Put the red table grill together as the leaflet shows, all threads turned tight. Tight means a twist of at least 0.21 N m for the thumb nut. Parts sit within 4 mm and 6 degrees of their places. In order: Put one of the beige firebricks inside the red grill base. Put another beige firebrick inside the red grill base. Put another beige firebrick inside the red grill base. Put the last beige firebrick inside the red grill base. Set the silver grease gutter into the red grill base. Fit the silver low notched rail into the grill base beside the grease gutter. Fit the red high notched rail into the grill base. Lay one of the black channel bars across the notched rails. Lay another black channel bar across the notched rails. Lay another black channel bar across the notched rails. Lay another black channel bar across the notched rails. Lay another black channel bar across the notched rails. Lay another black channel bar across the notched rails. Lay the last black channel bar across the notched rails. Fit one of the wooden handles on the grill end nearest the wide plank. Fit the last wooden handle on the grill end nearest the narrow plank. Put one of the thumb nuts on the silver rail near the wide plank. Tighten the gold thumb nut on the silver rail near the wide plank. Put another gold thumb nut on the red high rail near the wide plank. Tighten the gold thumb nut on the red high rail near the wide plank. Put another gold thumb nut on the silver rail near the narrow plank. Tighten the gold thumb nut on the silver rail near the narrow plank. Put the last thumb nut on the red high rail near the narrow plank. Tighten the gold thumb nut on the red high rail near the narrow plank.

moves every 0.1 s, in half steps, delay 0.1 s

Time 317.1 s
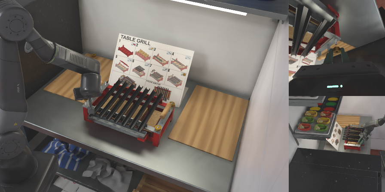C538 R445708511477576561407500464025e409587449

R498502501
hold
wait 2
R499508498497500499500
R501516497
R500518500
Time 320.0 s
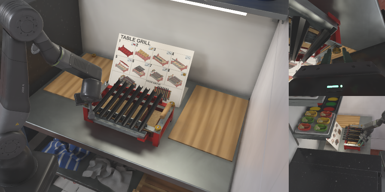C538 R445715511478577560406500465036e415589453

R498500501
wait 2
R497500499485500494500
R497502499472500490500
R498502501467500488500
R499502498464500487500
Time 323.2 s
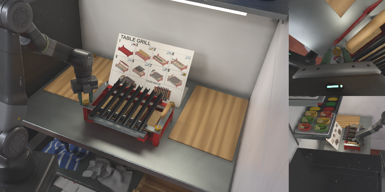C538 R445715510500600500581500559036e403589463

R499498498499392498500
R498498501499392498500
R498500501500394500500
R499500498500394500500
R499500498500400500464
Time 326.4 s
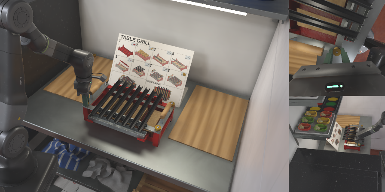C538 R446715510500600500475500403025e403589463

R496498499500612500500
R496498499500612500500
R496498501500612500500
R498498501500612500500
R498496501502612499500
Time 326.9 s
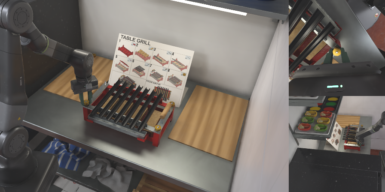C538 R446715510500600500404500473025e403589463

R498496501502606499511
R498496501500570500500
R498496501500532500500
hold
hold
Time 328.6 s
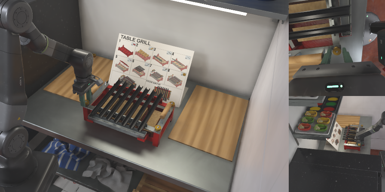C538 R445715510500600500475500403036e403589463

R497500499500388500500
R497500499500388500500
R499500498500388500500
R500498500500388500500
R500498500500388500500
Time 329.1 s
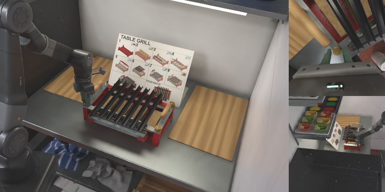C538 R445715510500600500571500430036e403589463

R497498499500388500500
R497500499500388500500
R499500498500388500500
R499500498500388500500
R499498498500388500500
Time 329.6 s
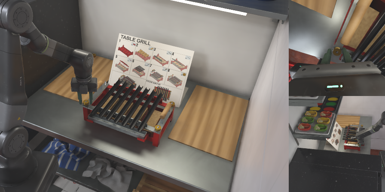C538 R445715510500600500597500526036e403589463

R498498501499388498500
R500500500501388497500
R499500498500388500500
R499498498500390500500
R497498499500390500500
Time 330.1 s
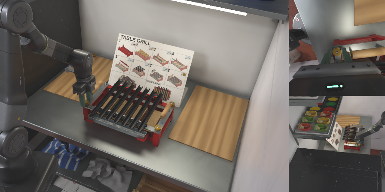C538 R445715510500600500516500599036e403589463

R497500499500388500500
R499500498500394500464
R500500500500430500500
R500498500500470500500
R497498499500492500500
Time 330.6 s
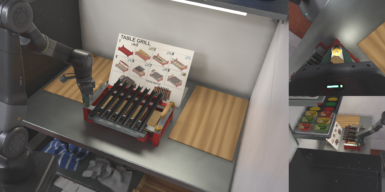C538 R445715510500600500455500589026e403589463

R498498501
hold
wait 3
R498498501502546499500
R498498501502592499500
R498498501500612500500
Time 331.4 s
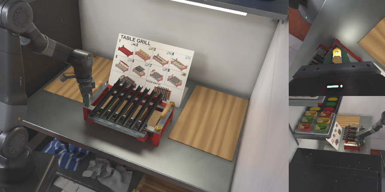C538 R445716510500600500485500599025e403589463

R498498501500614500500
R498498501502612499500
R497498499500612500500
R497498499500612500500
R497498499500612500500
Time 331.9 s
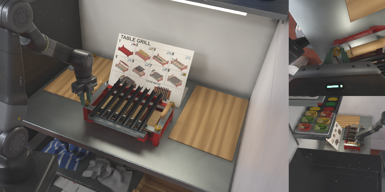C538 R445716510500600500584500554025e403589463

R497498499500612500500
R497498499500614500500
R497498499500614500500
R497498499500612500500
R497498499500612500500
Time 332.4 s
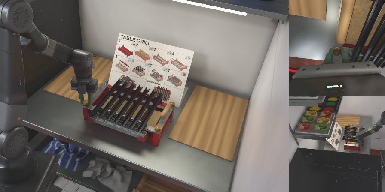C538 R446716510500600500593500464025e403589463

R497498499500612500500
R497498499500612500500
R497498499500612500500
R497498499502612499500
R496498499500612500500
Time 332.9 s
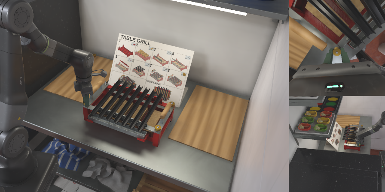C538 R446716510500600500516500401025e403589463

R496498499500612500500
R496498499500612500500
R496498499500614500500
R496498499500614500500
R496498501500612500500
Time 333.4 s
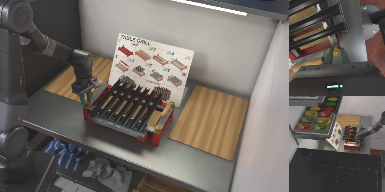C538 R446716510500600500422500437025e403589463

R498498501500612500500
R498498501502612499500
R498498501502606499511
R498498501500570500500
R498498501500530500500
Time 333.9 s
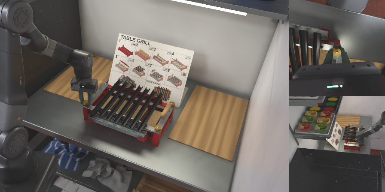C538 R445716510500600500403500524025e403589463

hold
R497500499500502500500
hold
hold
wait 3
R500498500502454499500
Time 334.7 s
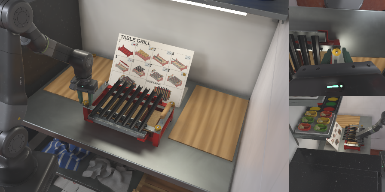C538 R445716510500600500404500527036e403589463

R500498500500406500500
R499498498500388500500
R497500499500388500500
R497500499500388500500
R497500499500388500500
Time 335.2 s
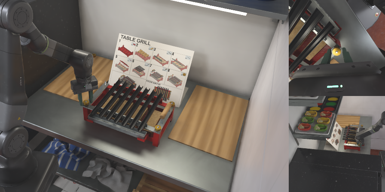C538 R445716510500600500423500437036e403589463

R499498498500388500500
R499498498500388500500
R500498500500388500500
R500500500500388500500
R499500498500388500500
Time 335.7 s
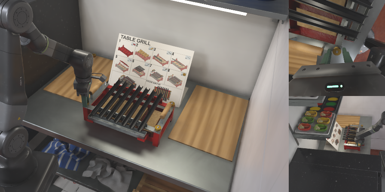C538 R445716510500600500516500401036e403589463

R497500499500388500500
R497498499500388500500
R500498500500388500500
R500498500500388500500
R499500498500388500500
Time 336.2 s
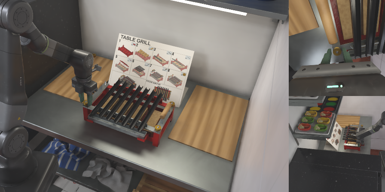C538 R445716510500600500593500464036e403589463

R497500499500388500500
R497500499499388498500
R499498498499388498500
R499498498500388500500
R500498500500388500500
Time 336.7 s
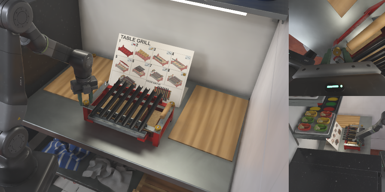C538 R445716510500600500578500563036e403589463

R500500500500388500500
R497500499500388500500
R499500498500388500500
R499498498500388500500
R499498498500396500464
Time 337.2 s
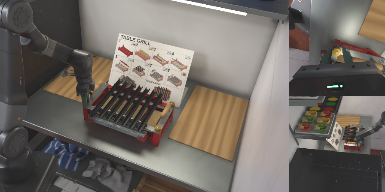C538 R445716510500600500485500599036e403589463

R497498499500430500500
R497500499500468500500
hold
hold
hold
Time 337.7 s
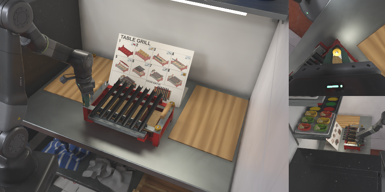C538 R445716510500600500454500589025e403589463

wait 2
R500498500502546499500
R500498500502592499500
R500498500500610500500
R500498500502612499500
R500498500502612499500
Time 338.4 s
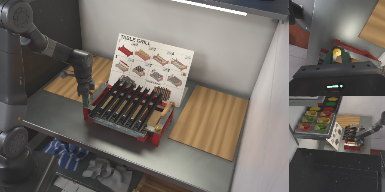C538 R445716510500600500516500599025e403589463

R500498500500612500500
R499498498500612500500
R499498498500612500500
R499498498500612500500
R499498498500614500500
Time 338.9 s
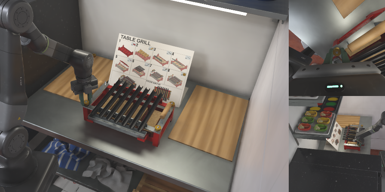C538 R445716510500600500593500536025e403589463

R497498499500614500500
R497498497500612500500
R497498497500612500500
R497498497500612500500
R497498497500612500500
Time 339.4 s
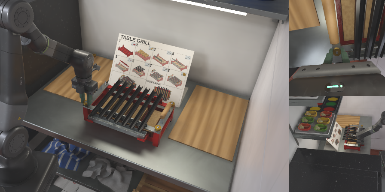C538 R446716510500600500577500437025e403589463

R497498497500612500500
R496498499500612500500
R496498499500612500500
R496498499500612500500
R496498499500612500500
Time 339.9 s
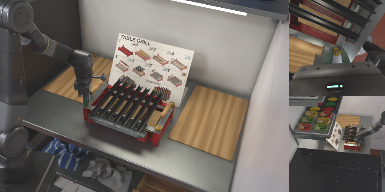C538 R446716510500600500474500403025e403589463

R496498499500612500500
R496498501500612500500
R496498501500612500500
R496498501500612500500
R496498501500612500500
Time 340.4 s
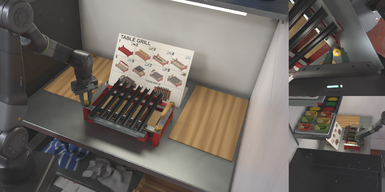C538 R446716510500600500407500464025e403589463

R496498501500606500511
R496498501500570500500
R499498503500530500500
R499498503500508500500
R498500501500502500500
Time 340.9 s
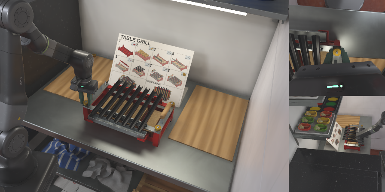C538 R445716510500600500404500527036e403589463

R497500499
hold
hold
hold
R499498498500454500500
R499498498500408500500
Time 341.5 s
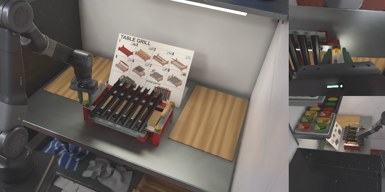C538 R445716510500600500401500514036e403589463

R499500498502388499500
R497500499502388499500
R497498499500388500500
R500498500500388500500
R500500500500388500500
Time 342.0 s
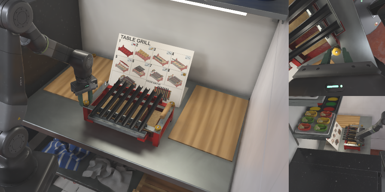C538 R445716510500600500437500422036e403589463

R499500498499388498500
R497500499499388498500
R497498499500388500500
R499498498500388500500
R500498500500388500500
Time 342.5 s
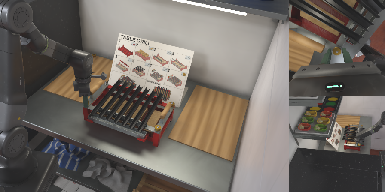C538 R445716510500600500536500407036e403589463

R500500500500388500500
R499500498500388500500
R499500498500388500500
R497498499499388498500
R497498499499388498500
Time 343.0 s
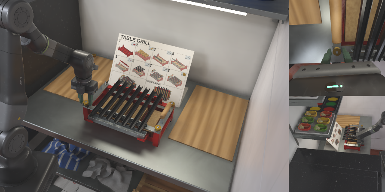C538 R445716510500600500599500484036e403589463

R497498499500388500500
R500500500500388500500
R500500500500388500500
R499500498500388500500
R499498498500388500500
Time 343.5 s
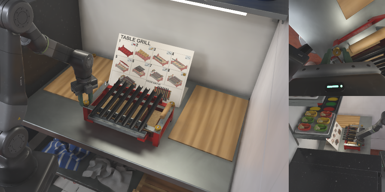C538 R445716510500600500563500577036e403589463

R499498498499388498500
R497498499499396498464
R497500499500430500500
R500500500500468500500
hold
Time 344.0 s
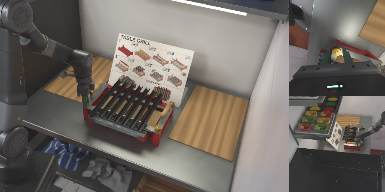C538 R445716510500600500494500600027e403589463

hold
hold
hold
R500498500500546500500
R500498500502594499500
R500498500502612499500
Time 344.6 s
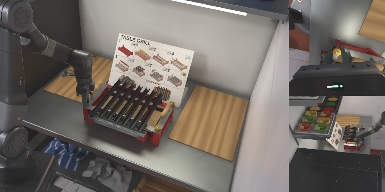C538 R445716510500600500527500596027e403589463

R499498498500612500500
R499498498500612500500
R499498498500612500500
R499498498500612500500
R499498498500612500500
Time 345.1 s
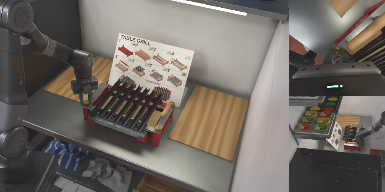C538 R445716510500600500597500525027e403589463

R497498499500612500500
R497498499500612500500
R497498497500612500500
R497498497500612500500
R497498497500614500500
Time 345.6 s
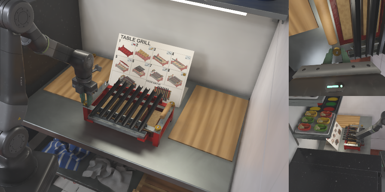C538 R446716510500600500571500429027e404589463

R497498499500614500500
R496498499500612500500
R496498499500612500500
R496498499500612500500
R496498499500612500500
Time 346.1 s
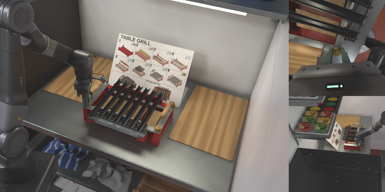C538 R446716510500600500474500403027e404589463

R496498499500612500500
R496498501500612500500
R496498501500612500500
R496498501500612500500
R496498501500612500500
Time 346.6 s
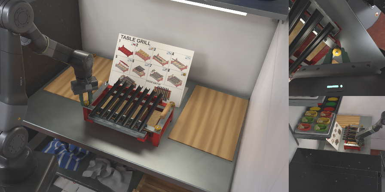C538 R446716510500600500403500474027e403589463

R496498501500606500510
R496498501500570500509
R498498501502530499500
R498498501502508499500
hold
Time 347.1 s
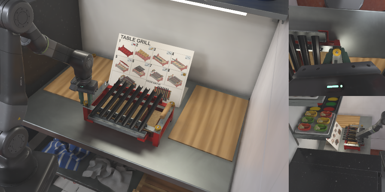C538 R445716510500600500404500527037e403589463

R498500501
hold
hold
hold
R499498498500456500500
R499498498500414500500
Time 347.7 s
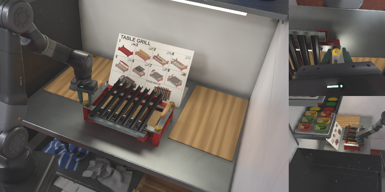C538 R445716510500600500401500515036e403589463

R499500498500398500500
R497500499500396500500
R498500501500394500500
R500498500500396500500
R499498498499396498500
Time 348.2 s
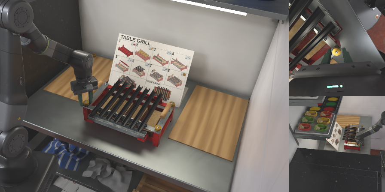C538 R445716510500600500425500434036e404589463

R499498498499396498500
R497500499500396500500
R499500498500394500500
R499498498500394500500
R497498499500396500500
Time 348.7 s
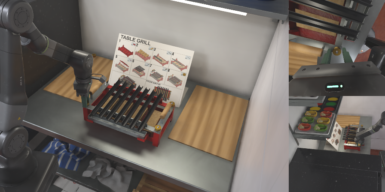C538 R445716510500600500522500402036e403589463

R498500501500396500500
R500500500500396500500
R499498498500396500500
R499498498500396500500
R497500499499396498500
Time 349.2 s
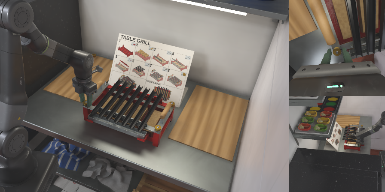C538 R445716510500600500589500454036e403589463

R500500500499394498500
R499498498500394500500
R499498498500396500500
R497498499500396500500
R498500501500396500500
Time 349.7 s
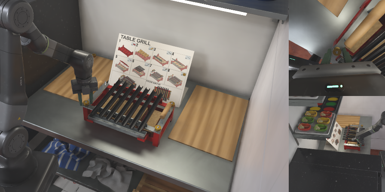C538 R445716510500600500583500556036e403589463

R500500500500396500500
R499500498500396500500
R499498498500396500500
R497498499500402500464
R497498499502434499500
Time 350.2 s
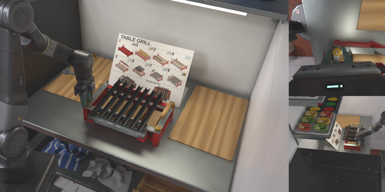C538 R445716510500600500510500599036e404590464

R499500498502470499500
hold
hold
hold
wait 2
R500500500500544500500
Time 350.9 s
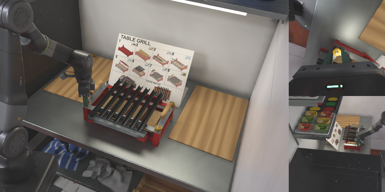C538 R445716510500600501489499599026e403589463

R500500500500590500500
R500500500500610500500
R500500500500610500500
R499500498498610501500
R499500498498610501500
